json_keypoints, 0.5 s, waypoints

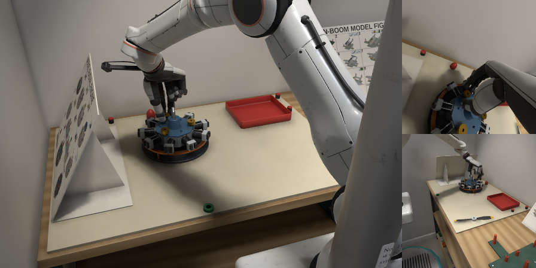R 747 197 100, -5 -10 -99, 90 -43 0, 31, tips 21 41 176, 33 93 178, 9 93 178, -14 57 93, -30 55 84. Base. Camera -248 370 628, 82 -24 -52, -29 -96 -2
{"arm": {"points": [752.3, 208.7, 219.5, 723.8, 208.2, 100.2, 769.6, 186.2, 100.1], "thumb": [21.1, 40.6, 176.4], "index": [33.4, 92.8, 177.9], "middle": [8.6, 92.7, 177.7], "ring": [-14.2, 57.3, 93.5], "little": [-30.3, 55.1, 84.4]}, "base": [0.0, 0.0, 0.000]}

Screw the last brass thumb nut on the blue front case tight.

{"arm": {"points": [752.2, 208.3, 219.4, 729.6, 205.2, 100.1, 763.8, 188.6, 100.0], "thumb": [21.3, 47.4, 176.5], "index": [33.4, 84.8, 178.0], "middle": [8.6, 84.7, 177.7], "ring": [-14.3, 57.4, 93.0], "little": [-29.8, 55.0, 84.4]}, "base": [0.0, 0.1, 0.000]}
